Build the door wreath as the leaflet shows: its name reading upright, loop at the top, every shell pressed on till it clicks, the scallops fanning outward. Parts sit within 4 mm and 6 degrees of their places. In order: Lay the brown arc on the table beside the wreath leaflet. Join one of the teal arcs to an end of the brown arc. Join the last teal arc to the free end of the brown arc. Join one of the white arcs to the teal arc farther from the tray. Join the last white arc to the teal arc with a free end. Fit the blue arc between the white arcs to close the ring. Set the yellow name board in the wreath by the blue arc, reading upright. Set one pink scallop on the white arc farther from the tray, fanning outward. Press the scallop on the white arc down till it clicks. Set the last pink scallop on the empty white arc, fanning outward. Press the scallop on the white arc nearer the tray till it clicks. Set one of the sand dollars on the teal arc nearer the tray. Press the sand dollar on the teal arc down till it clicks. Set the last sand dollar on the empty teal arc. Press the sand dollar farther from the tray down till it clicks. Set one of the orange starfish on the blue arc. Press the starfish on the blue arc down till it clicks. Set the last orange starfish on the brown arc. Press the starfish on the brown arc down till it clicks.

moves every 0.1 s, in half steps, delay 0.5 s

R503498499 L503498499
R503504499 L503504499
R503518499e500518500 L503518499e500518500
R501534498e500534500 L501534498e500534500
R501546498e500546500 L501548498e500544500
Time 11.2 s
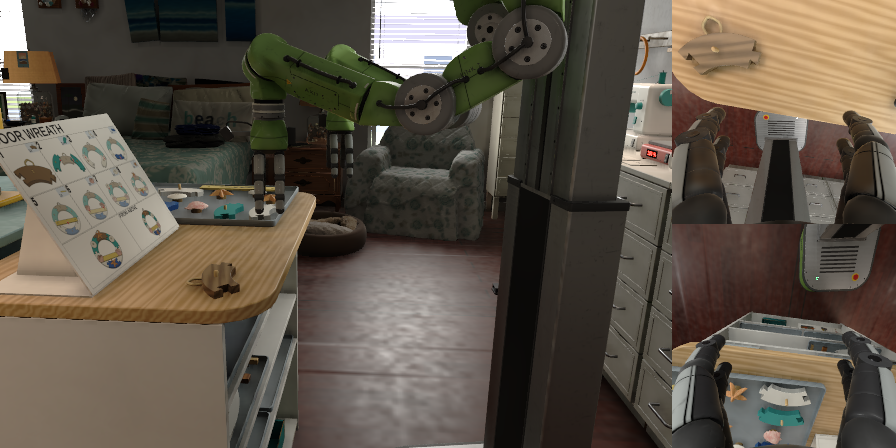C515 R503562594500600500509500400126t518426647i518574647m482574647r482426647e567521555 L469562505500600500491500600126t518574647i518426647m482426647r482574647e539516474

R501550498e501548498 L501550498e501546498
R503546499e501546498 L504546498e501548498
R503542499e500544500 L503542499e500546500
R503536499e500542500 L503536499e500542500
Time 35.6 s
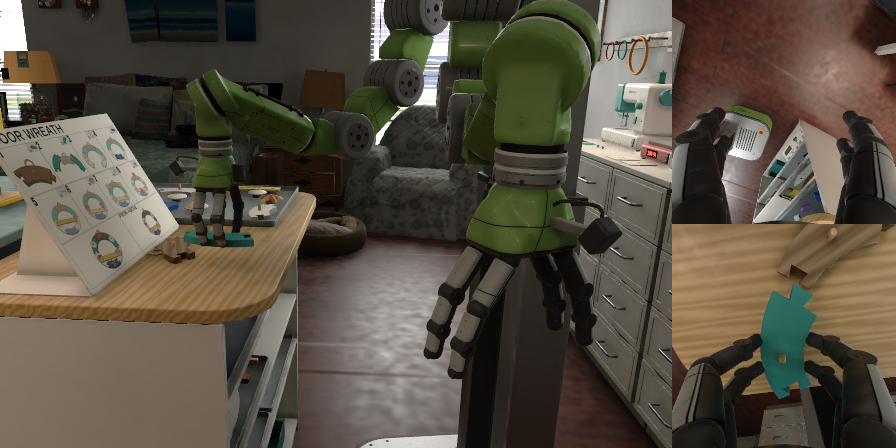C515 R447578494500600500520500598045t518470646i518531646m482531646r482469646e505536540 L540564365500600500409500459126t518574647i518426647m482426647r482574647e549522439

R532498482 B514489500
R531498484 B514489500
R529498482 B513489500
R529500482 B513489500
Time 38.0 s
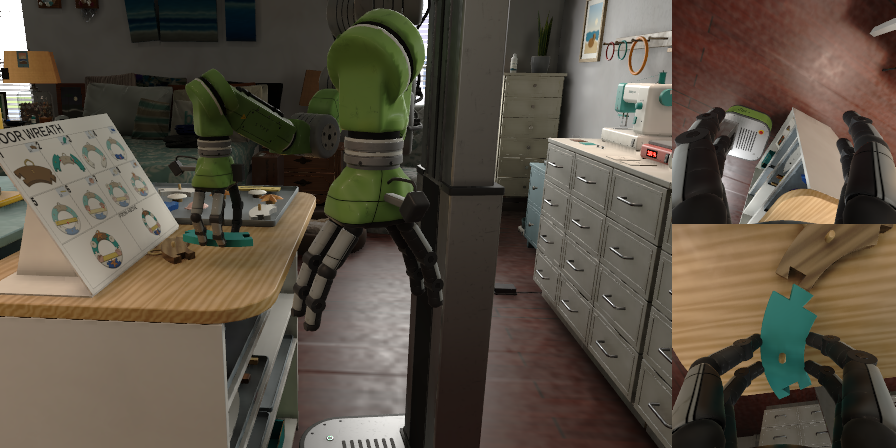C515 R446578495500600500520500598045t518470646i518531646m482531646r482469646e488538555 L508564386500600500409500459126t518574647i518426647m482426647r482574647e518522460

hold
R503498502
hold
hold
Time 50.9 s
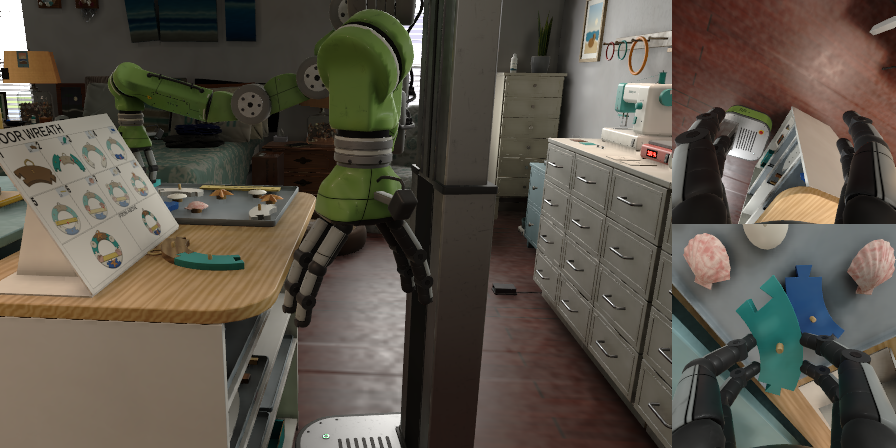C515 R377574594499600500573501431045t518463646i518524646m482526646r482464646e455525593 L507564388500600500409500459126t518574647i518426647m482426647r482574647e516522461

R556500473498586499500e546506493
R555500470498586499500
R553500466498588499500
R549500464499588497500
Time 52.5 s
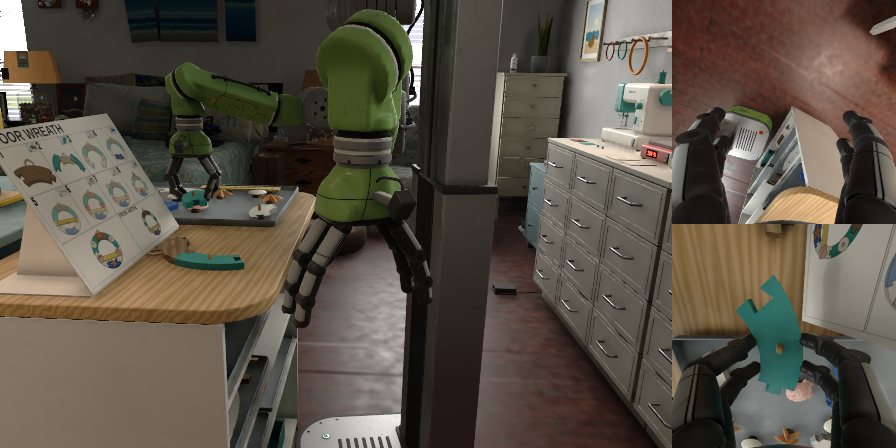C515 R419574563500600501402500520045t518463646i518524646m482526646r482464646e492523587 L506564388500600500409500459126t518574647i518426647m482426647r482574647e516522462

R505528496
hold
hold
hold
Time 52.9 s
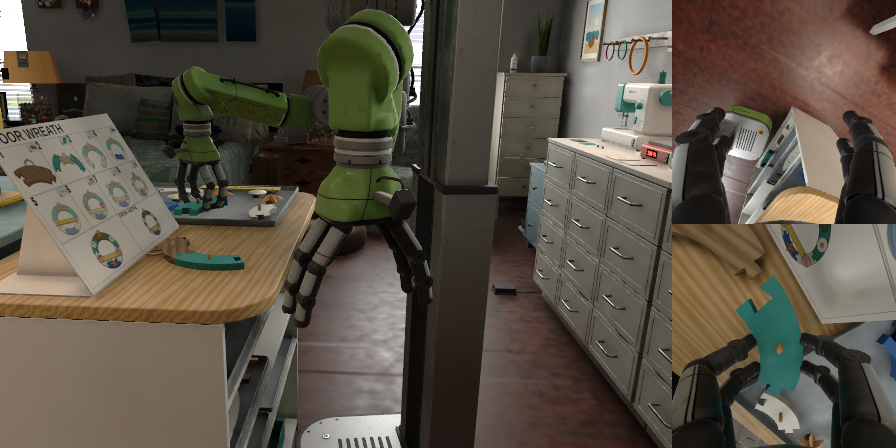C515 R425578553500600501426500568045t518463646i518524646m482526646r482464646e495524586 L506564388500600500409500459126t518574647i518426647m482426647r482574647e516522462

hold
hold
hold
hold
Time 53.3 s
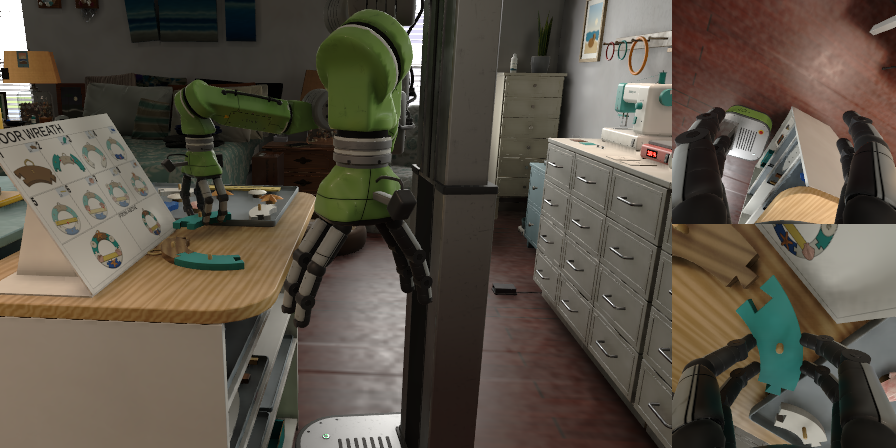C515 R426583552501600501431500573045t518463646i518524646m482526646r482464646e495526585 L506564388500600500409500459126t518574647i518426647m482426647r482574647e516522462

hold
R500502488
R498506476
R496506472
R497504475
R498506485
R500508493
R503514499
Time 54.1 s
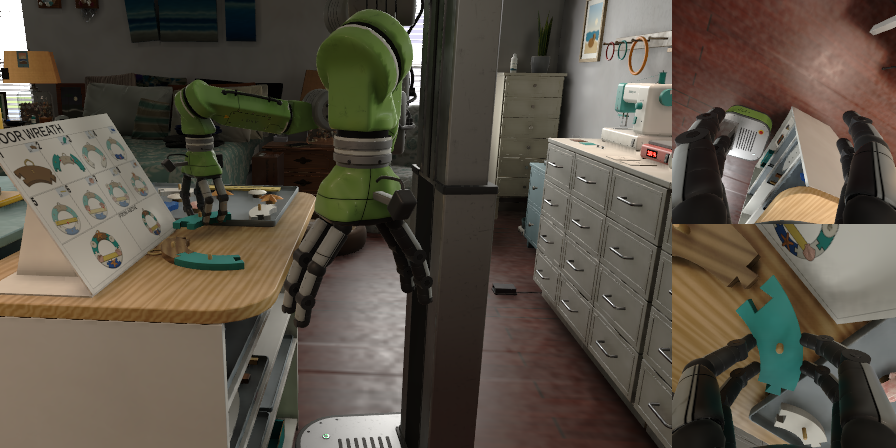C515 R426584550501600501431500573045t518463646i518524646m482526646r482464646e494526584 L507564388500600500409500459126t518574647i518426647m482426647r482574647e516522462

R503518502
R501520503
R501518503
R501510503
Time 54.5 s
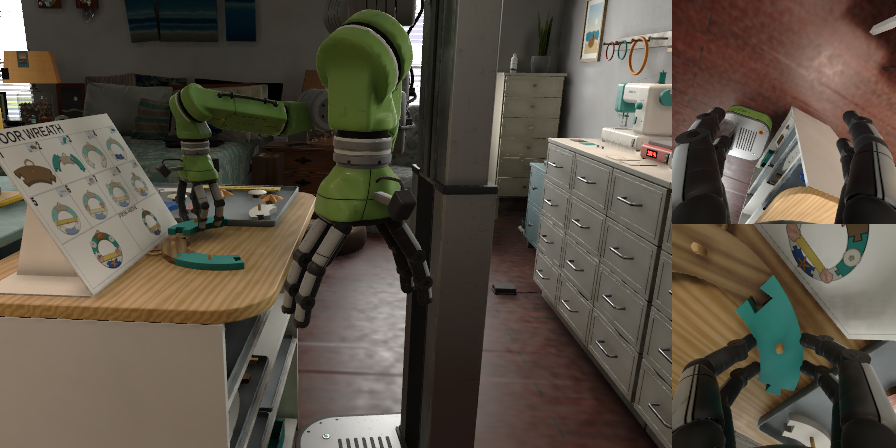C515 R425585545501600501431500573045t518463646i518524646m482526646r482464646e492526583 L506564388500600500409500459126t518574647i518426647m482426647r482574647e516522462

hold
R503502502499502502500
Ri500487497m500486497r500516497
R502502501500500500500
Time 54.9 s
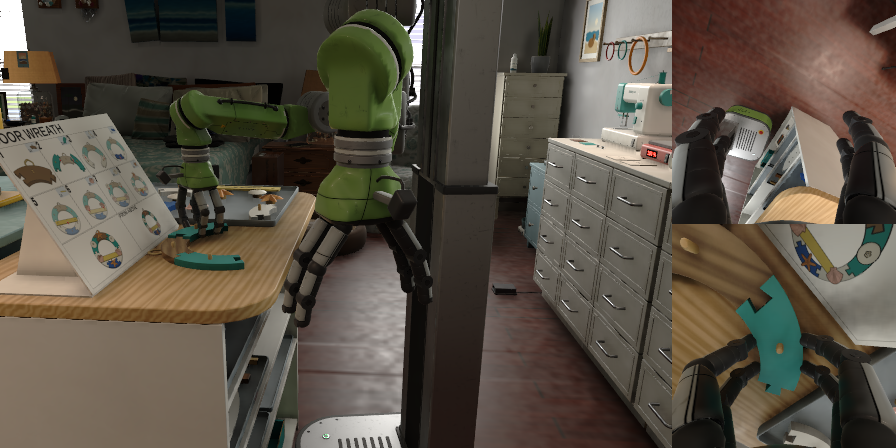C515 R425589545501600501431500573045t518463646i518524646m482526646r482464646e492527583 L506564388500600500409500459126t518574647i518426647m482426647r482574647e516522462

hold
hold
R501502503t500507499i500490497m500489497r500512498
Rt500502499i500496499m500496499r500504499
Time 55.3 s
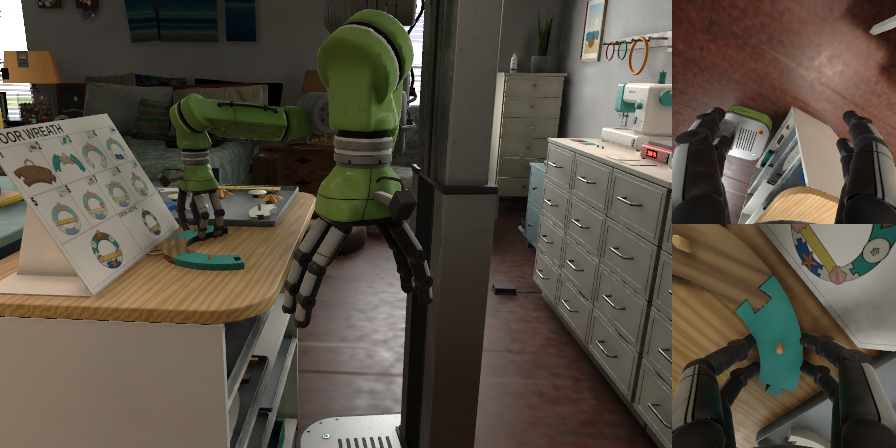C515 R425590545500600500432500573045t518464646i518524646m482526646r482464646e492528583 L506564388500600500409500459126t518574647i518426647m482426647r482574647e516522462

Rt500499500i500501500m500501500r500499500
Rt500499500r500499500
Rt500498500i500502500m500502500r500499500
Rt500498500i500502500m500502500r500498500
Rt500494500i500508500m500508500r500495500
Rt500493500i500519500m500514500r500492500
Rt500496500i500522499m500514500r500494500
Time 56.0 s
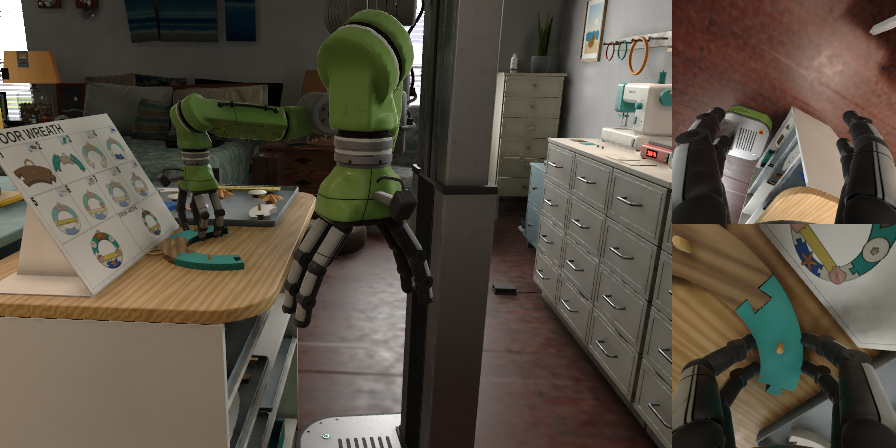C515 R425590545500600500432500573048t518462646i518525647m482527646r482463646e492528583 L507564388500600500409500459126t518574647i518426647m482426647r482574647e516522462

Rt500500501i500520499m500511500r500498500
R501496503t500502500i500514499m500505500r500502500
R502472504500498500500i500500501
R499446509500494500500t500502500i500495501m500497500r500503501
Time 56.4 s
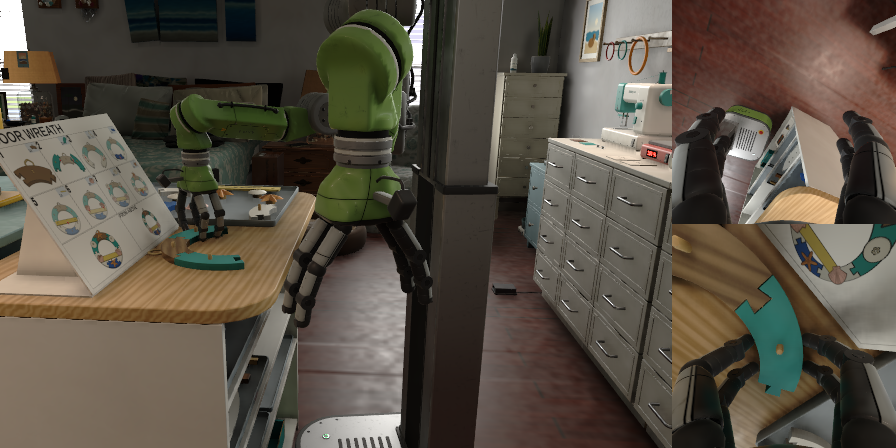C515 R425590545500600501432500573059t518457646i518531646m482533647r482458646e492528583 L506564388500600500409500459126t518574647i518426647m482426647r482574647e516522462

R494428526500480500500t500505500i500488501m500495500r500505500
R486428550500460500500i500494500m500493500r500507500
R476450574500440500500t500516498i500480498m500479497r500522497
R470480594501424498500t500501500i500497500m500499500r500501500
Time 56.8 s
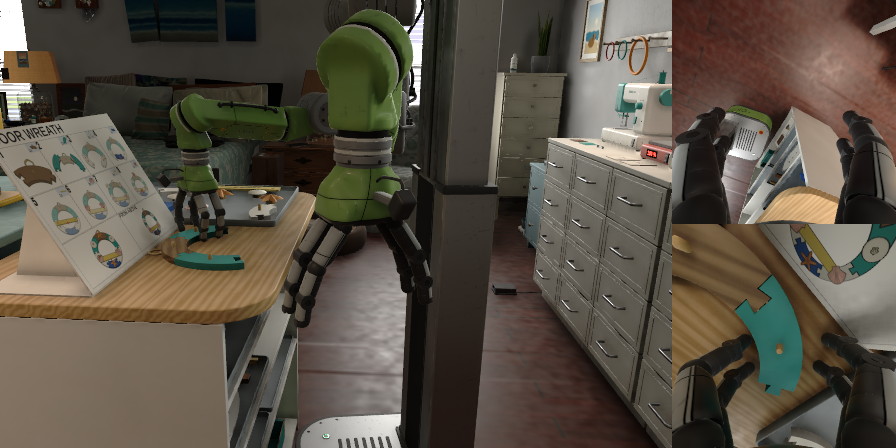C515 R425588546500600501431500573078t518457646i518551646m482543647r482457646e492527583 L506564388500600500409500459126t518574647i518426647m482426647r482574647e516522462

R459496599501418498500i500499500
R452500595500416500500
R447500589500416500500
R441500583502416501500
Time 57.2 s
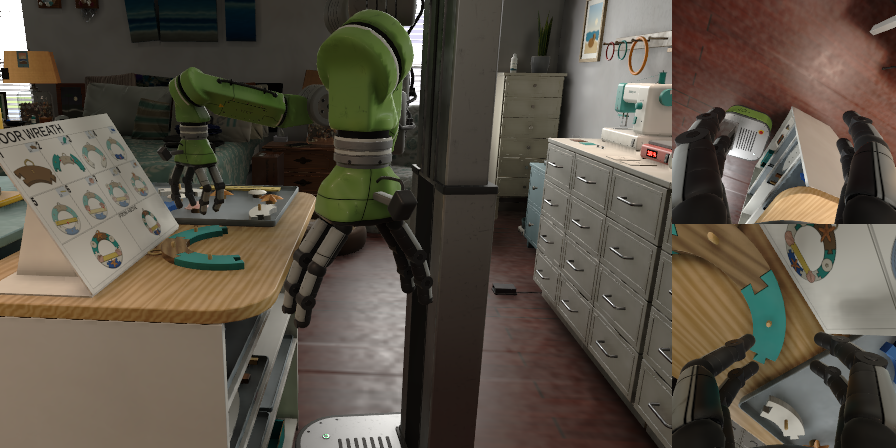C515 R422575555499600500414499551060t518464646i518539646m482535646r482465646e492523585 L507564388500600500409500459126t518574647i518426647m482426647r482574647e516522462

R434498579502416501500
R430498574502416501500
R427498571501418503500
R428498566501424503500
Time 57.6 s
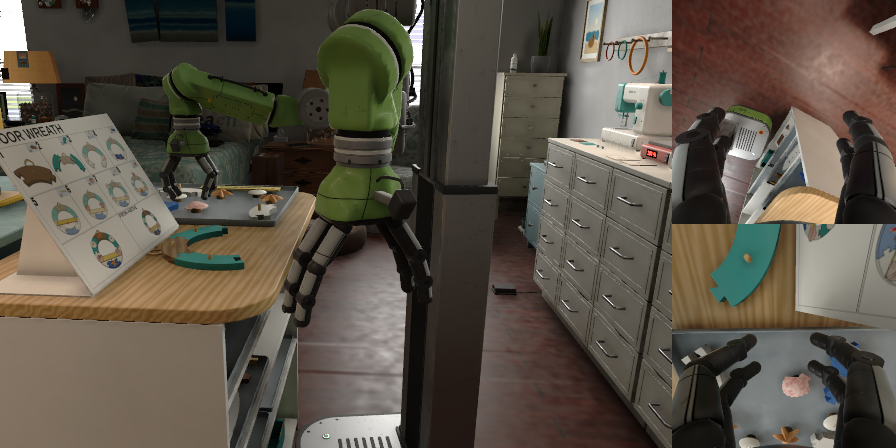C515 R411575575500600500400500491060t518462647i518538646m482537647r482462646e486526589 L506564388500600500409500459126t518574647i518426647m482426647r482574647e516522461

R440498553501438503500
R458498535501456503500
R480500518501476503500
R494498506
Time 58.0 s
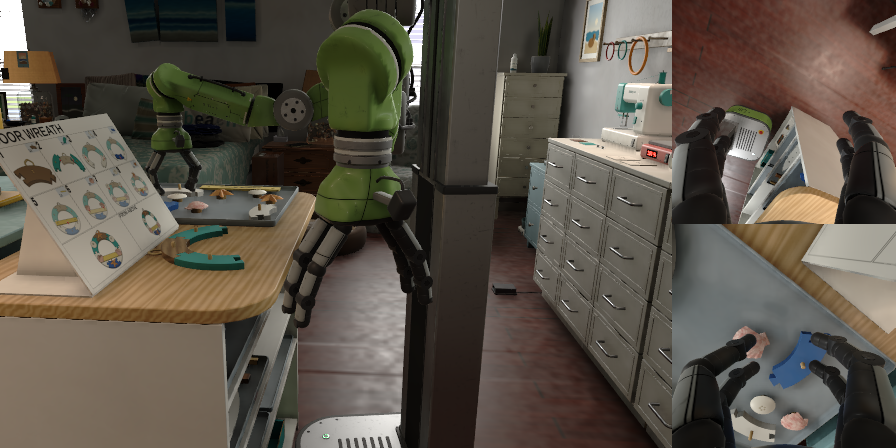C515 R396574591501600500424500435060t518462647i518538646m482538647r482462646e472526593 L506564388500600500409500459126t518574647i518426647m482426647r482574647e516522461

hold
hold
hold
hold
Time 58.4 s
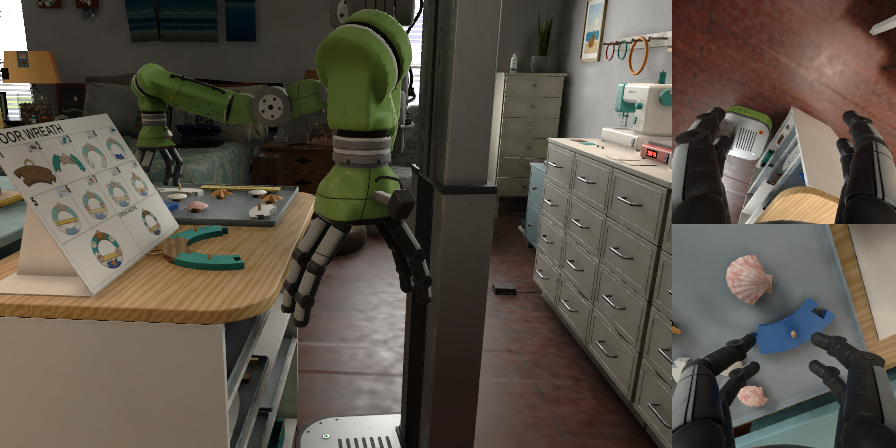C515 R386575599500600500451500413060t518462647i518538646m482538647r482462646e462524596 L506564388500600500409500459126t518574647i518426647m482426647r482574647e516522461

Re493514500
R501500503
R502502501
hold
hold
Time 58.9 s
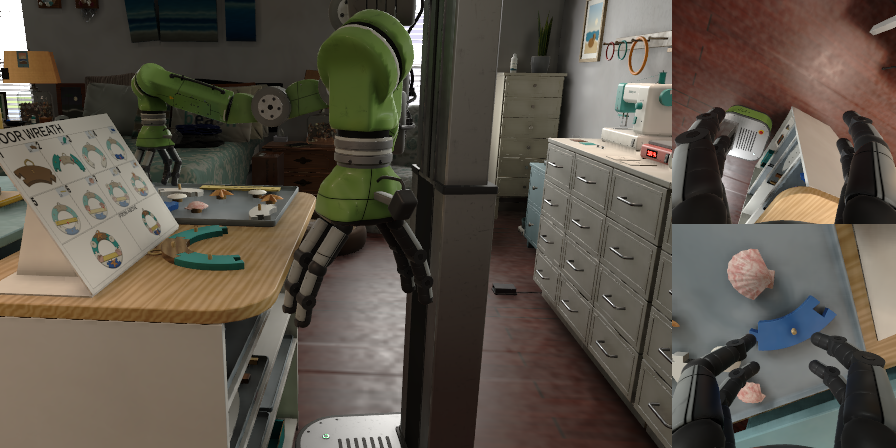C515 R386574599500600500451500413060t518462647i518538646m482538647r482462646e462524596 L507564388500600500409500459126t518574647i518426647m482426647r482574647e516522461

hold
B499496500
B495485500
B490471500
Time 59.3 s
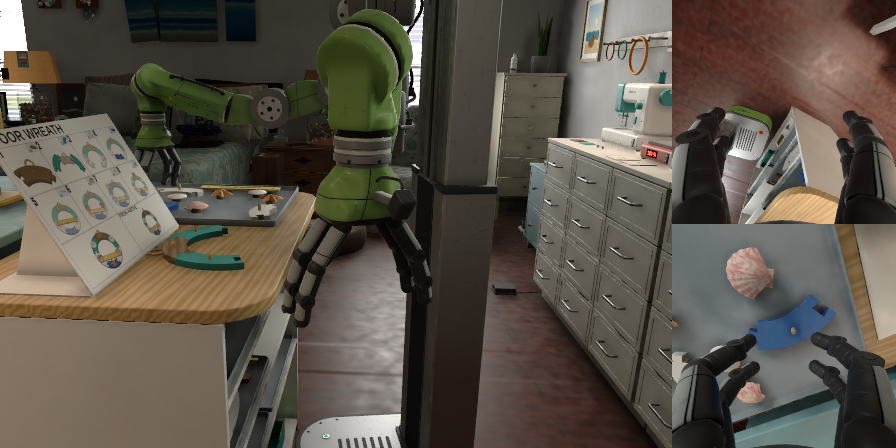C515 R386575599499600500451500413060t518462647i518538646m482538647r482462646e462526596 L506564388500600500409500459126t518574647i518426647m482426647r482574647e516522461

B486458500
B484450500
B483448500
B484453500
B488464500
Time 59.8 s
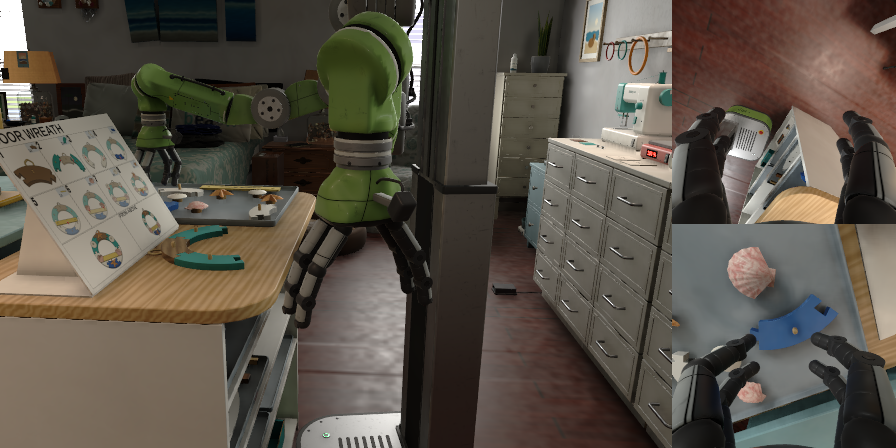C515 R386575601500600501451500413060t518462647i518538646m482538647r482462646e464526602 L507565390500600501409500459126t518574647i518426647m482426647r482574647e517522468

B493479500
hold
hold
hold
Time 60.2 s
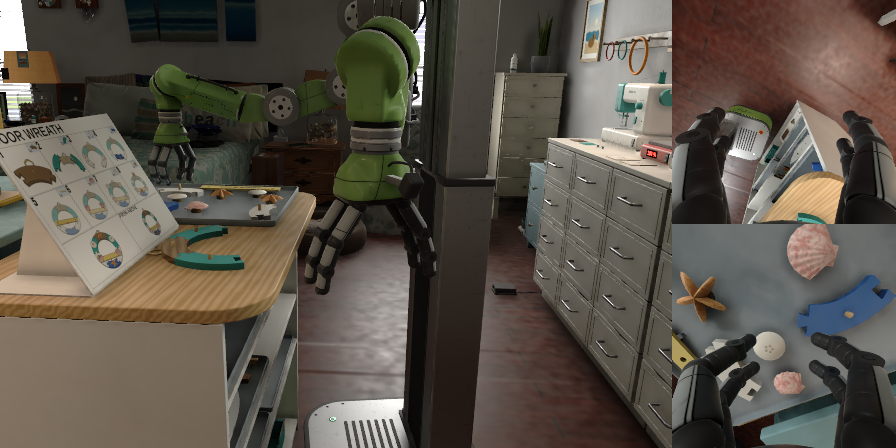C515 R392575626499600499451499413060t518462647i518538646m482538647r482462646e469526624 L513563415500600499409500459126t518574647i518426647m482426647r482574647e522522490

hold
hold
hold
hold
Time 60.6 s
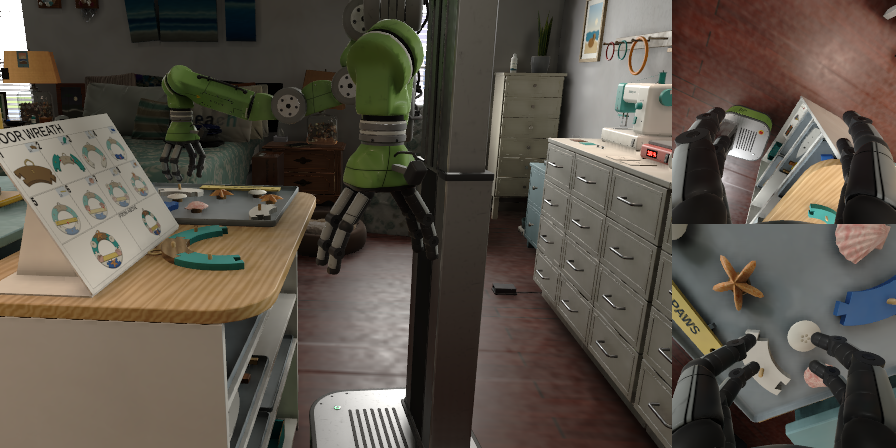C515 R394575633499600500451499413061t518462647i518538646m482538647r482462646e470525629 L514564422500600499409500459126t518574647i518426647m482426647r482574647e523522494

hold
hold
hold
R492498514500486500500
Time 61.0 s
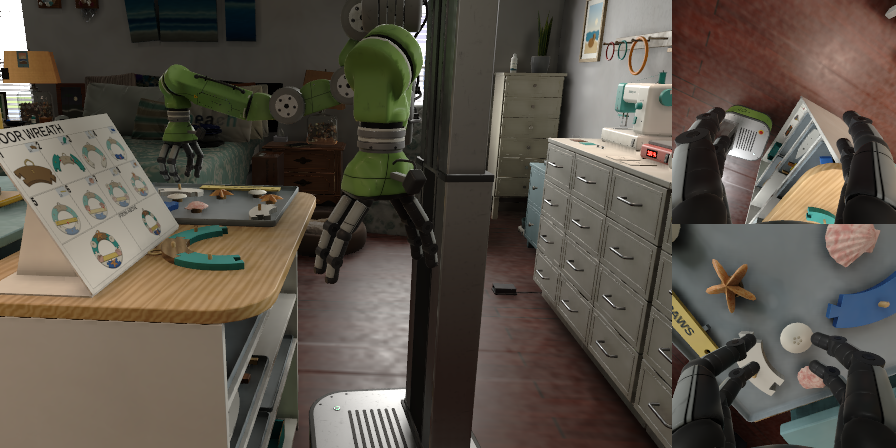C515 R394575632499600500451500413061t518462647i518538646m482538647r482462646e470526629 L514564421500600500409500459126t518574647i518426647m482426647r482574647e524522495

R480498533500470500500
R466498549499456502500
R459500557499444502500
R456502558500440500500
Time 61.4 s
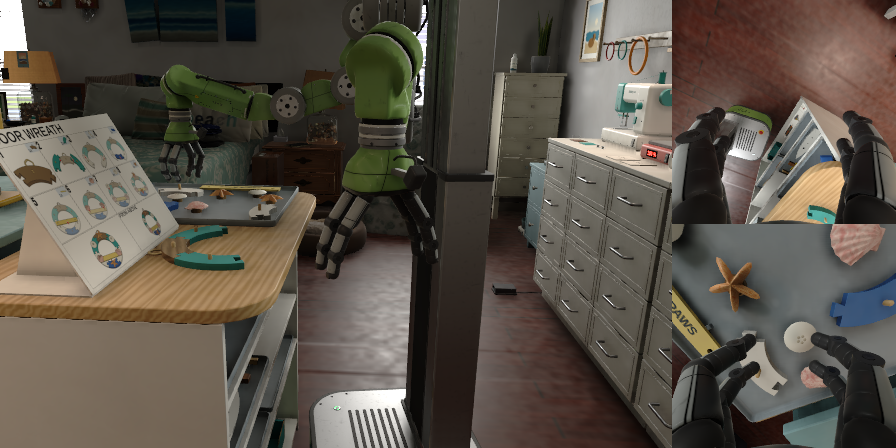C515 R394575632499600500451500413061t518462647i518538646m482538647r482462646e470526629 L514564421500600500409500459126t518574647i518426647m482426647r482574647e524522495

R459508553502444501500
R471518541501460503500
R486524524501476503500
R496516511
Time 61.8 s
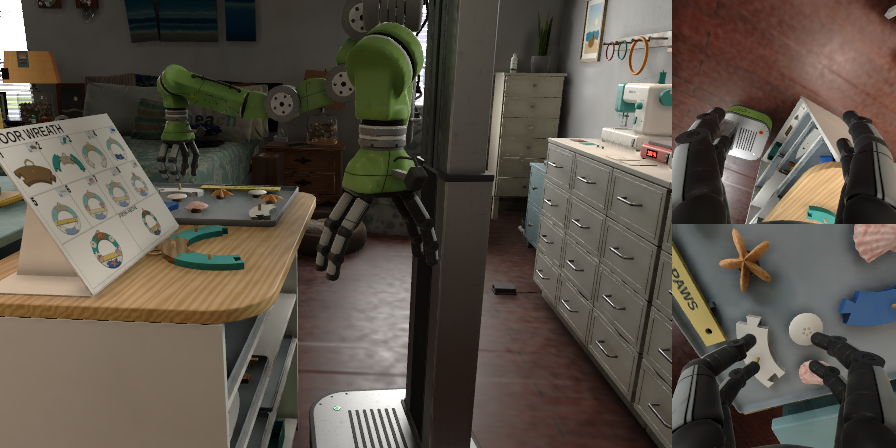C515 R388575639500600499474499403061t518462647i518538646m482538647r482462646e463523633 L514564421500600500409500459126t518574647i518426647m482426647r482574647e524522495

R500504504502496501500
hold
hold
hold
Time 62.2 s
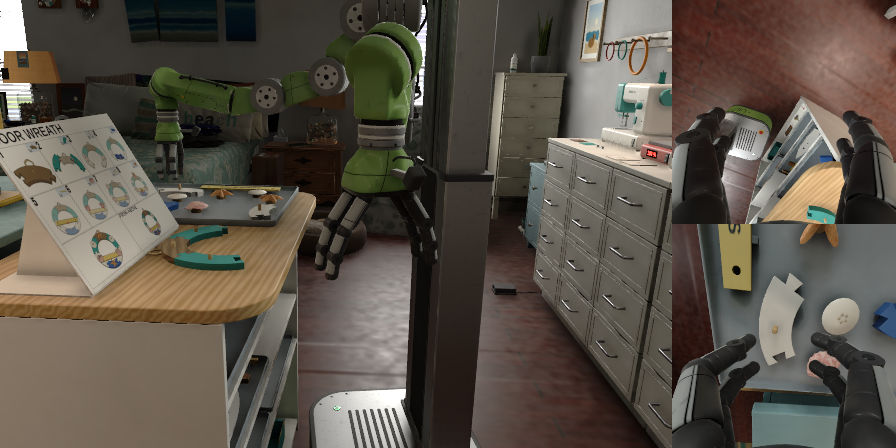C515 R380578649500600499509499400061t518462647i518538646m482538647r482462646e456520637 L514564421500600500409500459126t518574647i518426647m482426647r482574647e524522495

hold
hold
R503498502
hold
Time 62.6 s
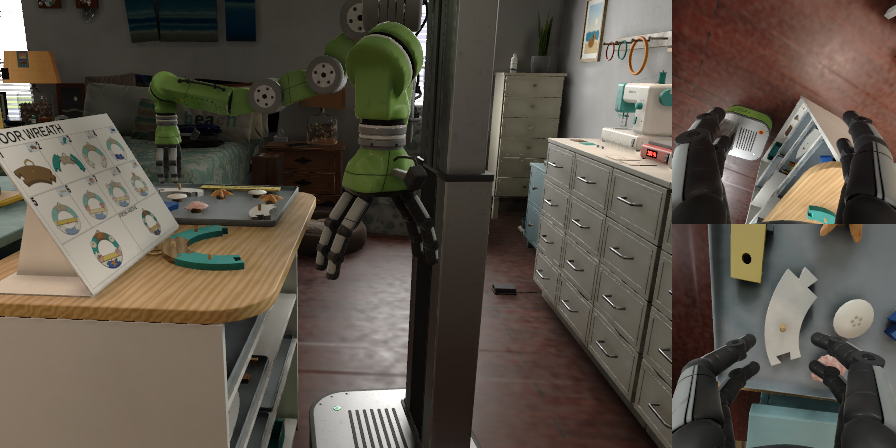C515 R380579650500600500513500401061t518462647i518538646m482538647r482462646e456520637 L514564421500600500409500459126t518574647i518426647m482426647r482574647e524522495

R504498500
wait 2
R502518504
R503538507
R502544504
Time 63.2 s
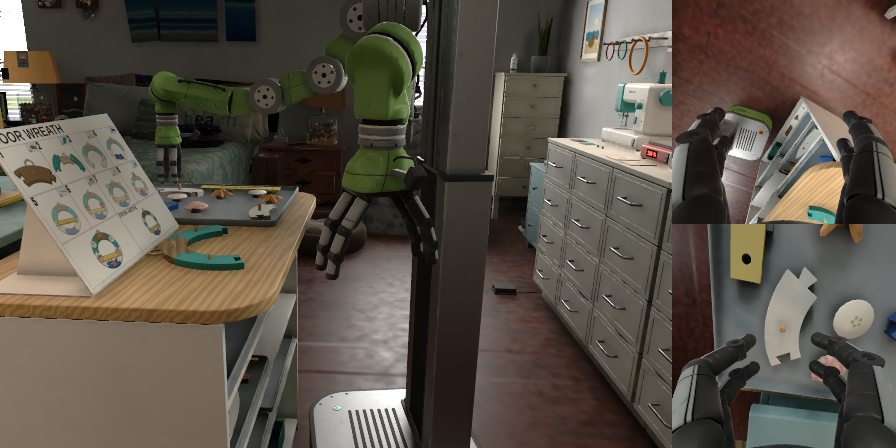C515 R380579650500600500512500401061t518462647i518538646m482538647r482462646e456520637 L514564421500600500409500459126t518574647i518426647m482426647r482574647e524522495

R502536501499502502500t500503500i500497500m500497500r500503500
R502522501t500505500i500495500m500495500r500505500
R502508501
Rt500505500i500495500m500495500r500505500
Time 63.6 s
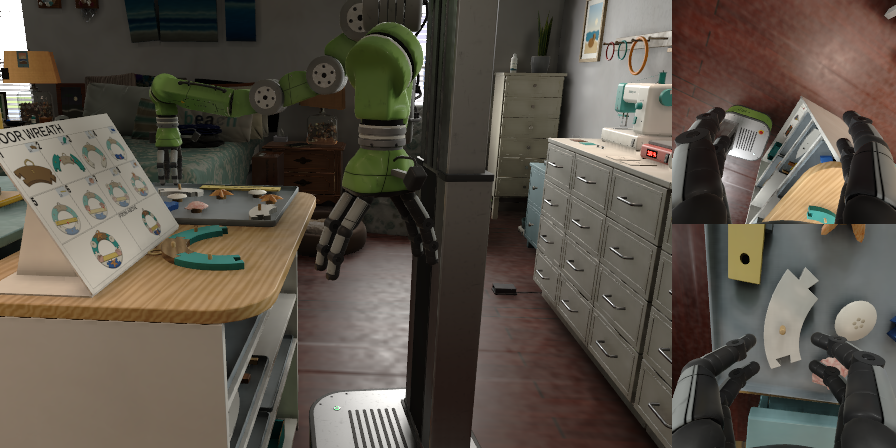C515 R380583650500600500512500401061t518462647i518538646m482538647r482462646e456521637 L514564421500600500409500459126t518574647i518426647m482426647r482574647e524522495

R503500502t500505500i500495500m500495500r500505500
Rt500505500i500495500m500495500r500505500
Rt500499500i500501500m500499500r500505500
R502500501t500503499i500494499m500494499r500505499
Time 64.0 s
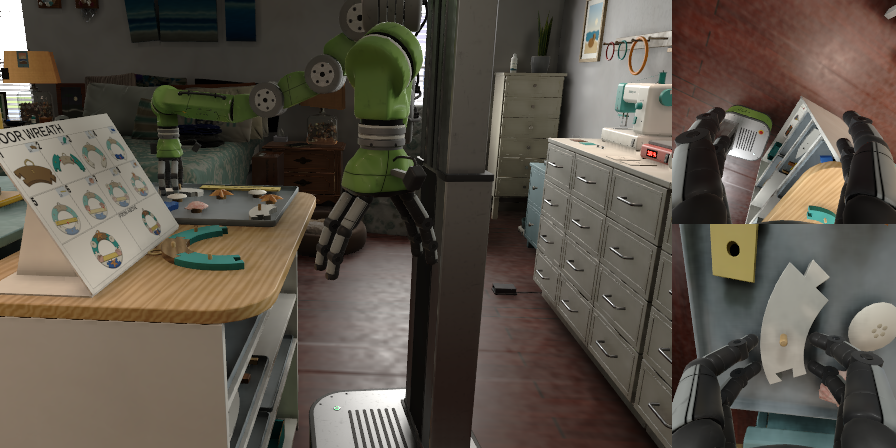C515 R380589650500600499512499401053t518466647i518535646m482534647r482465646e456522638 L514564421500600500409500459126t518574647i518426647m482426647r482574647e524522495

Rt500508498i500488498m500488498r500510498
R503496499t500512497i500483496m500483496r500515496
R504472498r500515496
R510446492500504500500m500485496r500516496
R525434470500514500500
R542436446500526500500
R557458420498536499500
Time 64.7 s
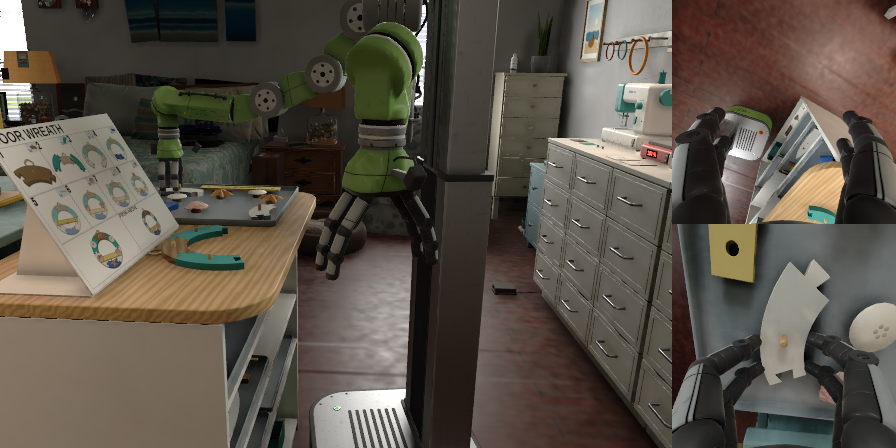C515 R380589650500600500512500401047t518469646i518532646m482531647r482469646e456523637 L514564421500600500409500459126t518574647i518426647m482426647r482574647e524522495

R569482404499542497500
R572498399499546497500
R572500399498548499500e560520462
R573500397498548496500
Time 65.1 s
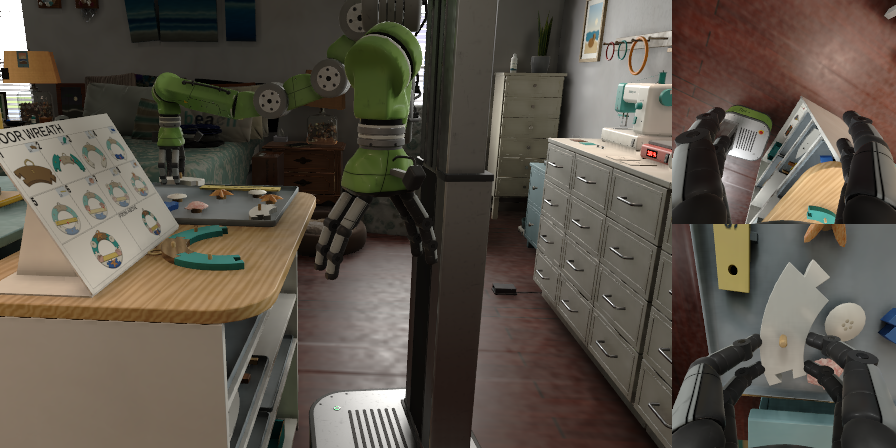C515 R385577644498600500501500400046t518470646i518531646m482530646r482470646e462524634 L514564421500600500409500459126t518574647i518426647m482426647r482574647e524522495

R573500397498546496500
R575502398497546498500
R575500398498548499500
R575500398499548497500
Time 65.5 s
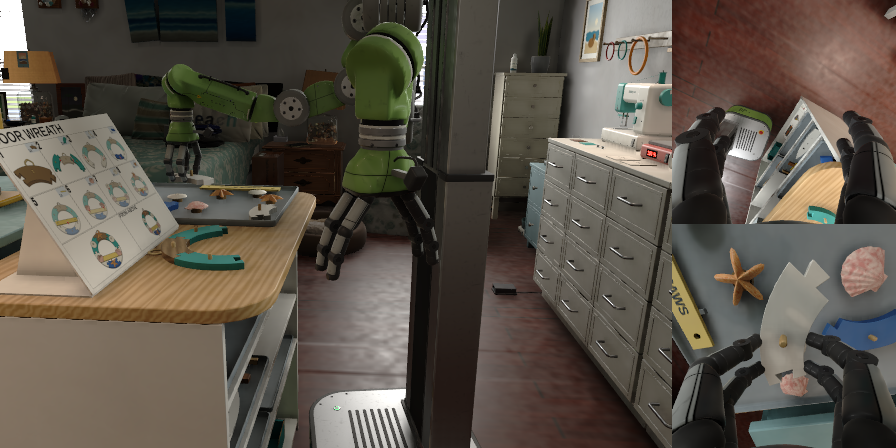C515 R399574623498600501469500405046t518470646i518531646m482530646r482470646e476528625 L514564421500600500409500459126t518574647i518426647m482426647r482574647e524522495

R572500399497546498500
R572502399497546498500
R575500398498548499500e530494481
R575500398498548499500
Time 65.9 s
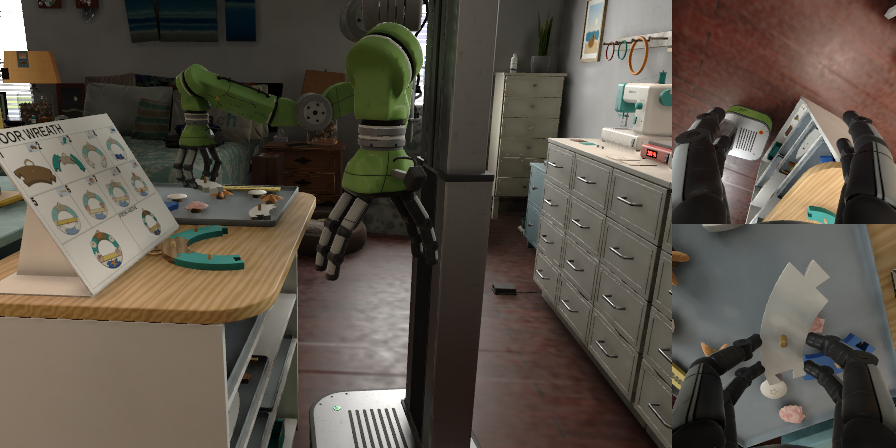C515 R415574601498600501438499421046t518470646i518531646m482530646r482470646e489529619 L514564421500600500409500459126t518574647i518426647m482426647r482574647e524522495

R575500398498548499500
R575500398497548498500
R575498398497546498500
R575498398498546499500
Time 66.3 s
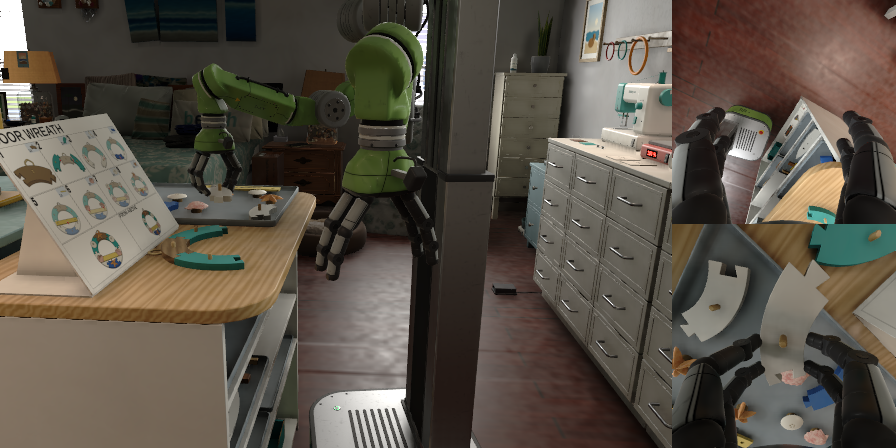C515 R430574579498600501415499447046t518470646i518531646m482530646r482470646e498527615 L514564421500600500409500459126t518574647i518426647m482426647r482574647e523522495

R575500398498546499500
R573500397498548499500
R575498398498548499500e501484447
R574498400498546499500e503486444
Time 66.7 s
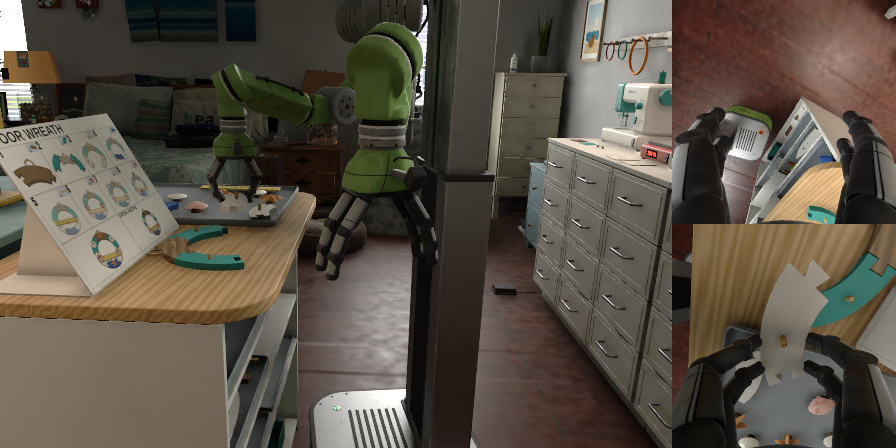C515 R446574557499600501402499479046t518470646i518531646m482530646r482470646e502524610 L514564421500600500409500459126t518574647i518426647m482426647r482574647e523522495

R572502403496546500500
R564512412496542500500
R555526428498534499500
R538536453498522499500
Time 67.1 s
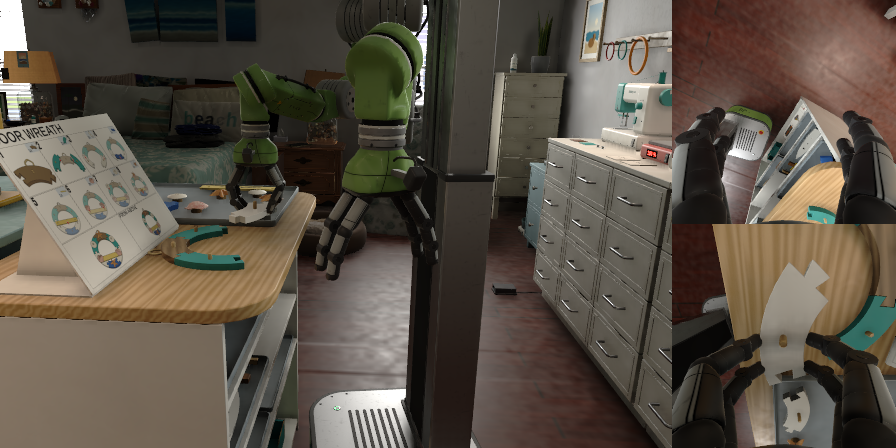C515 R462575535499600502401499514046t518470646i518531646m482530646r482470646e502519600 L514564421500600500409500459126t518574647i518426647m482426647r482574647e523522495

R519540476497512501500
R509526493
R504508500
hold
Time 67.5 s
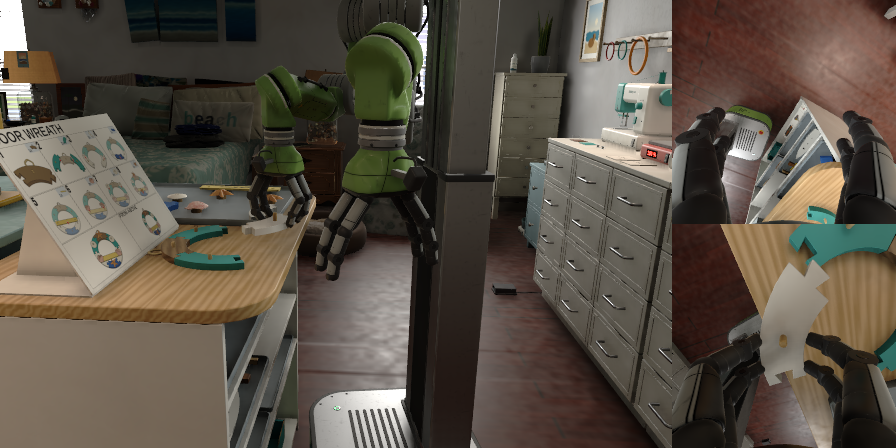C515 R475578517500600502410499543046t518470646i518531646m482530646r482470646e503516588 L514564421500600500409500459126t518574647i518426647m482426647r482574647e523522495

hold
hold
hold
hold
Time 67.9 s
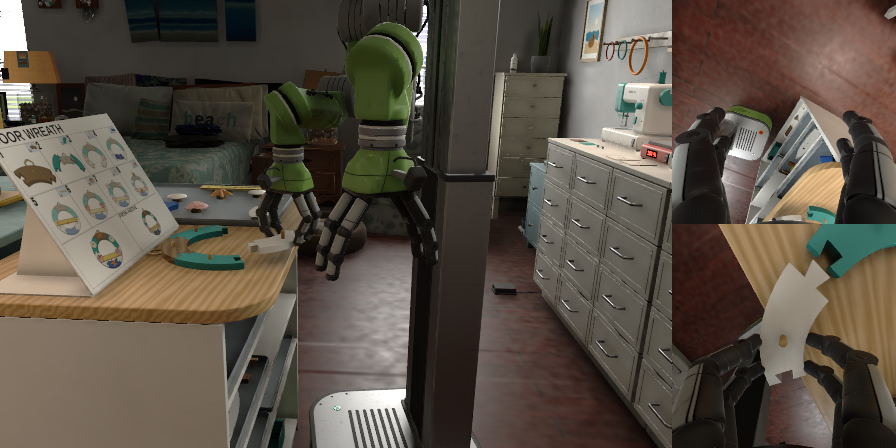C515 R477583513500600501412499547046t518470646i518531646m482530646r482470646e504518585 L514564421500600500409500459126t518574647i518426647m482426647r482574647e523522495

hold
hold
R488500497
R475504492
R471504490
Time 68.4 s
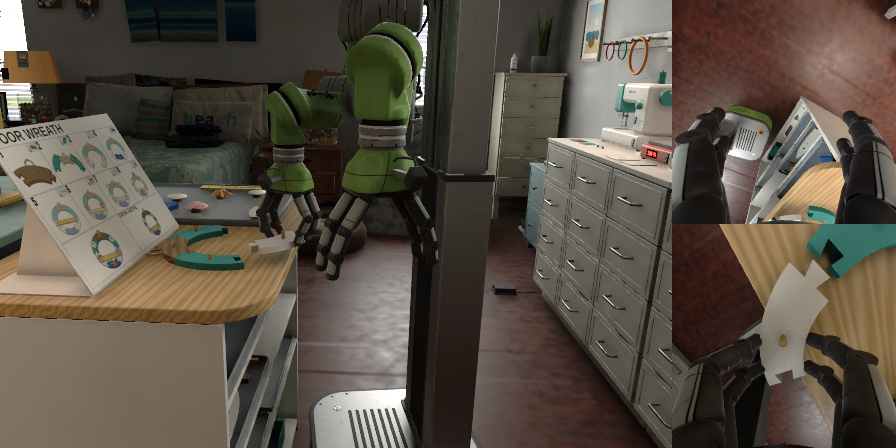C515 R478583513500600501412499547046t518470646i518531646m482530646r482470646e504518586 L514564421500600500409500459126t518574647i518426647m482426647r482574647e523522495

R474504494
R483504497
R496508500
R501514503
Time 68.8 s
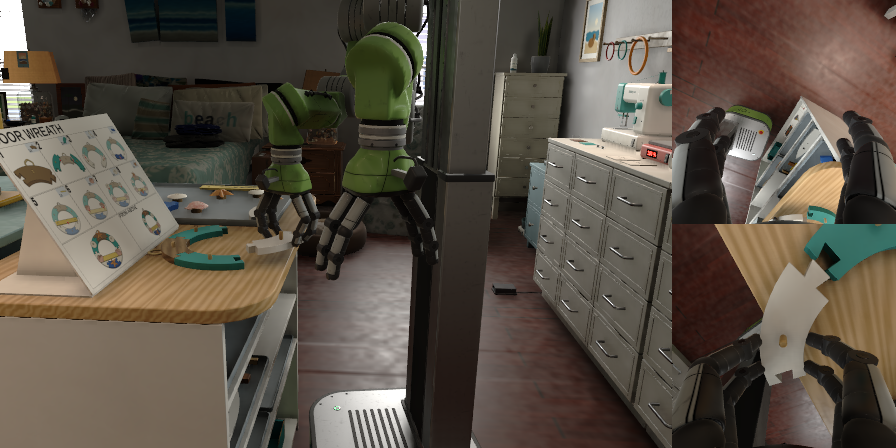C515 R475584512500600501412499547046t518470646i518531646m482530646r482470646e502518584 L514564421500600500409500459126t518574647i518426647m482426647r482574647e523522495

R501516503
R502518501
R502518501
R502512501
